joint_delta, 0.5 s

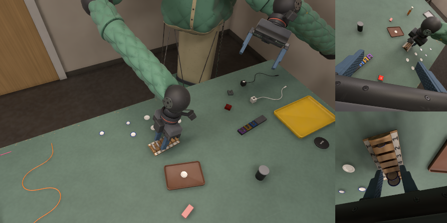R joints 96 -2 -109 67 -94 78 -75, 891 215 27, 25 -17 -95, 56 83 0, 36. L joints -3 66 28 143 63 -77 -134, 578 442 266, 81 -14 -57, -1 -98 22, 110. Torso joints 567. Camera 1319 444 766, -59 -28 -76, -42 91 0

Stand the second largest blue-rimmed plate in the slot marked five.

R532555520601481467541500 L500501500501500500501500
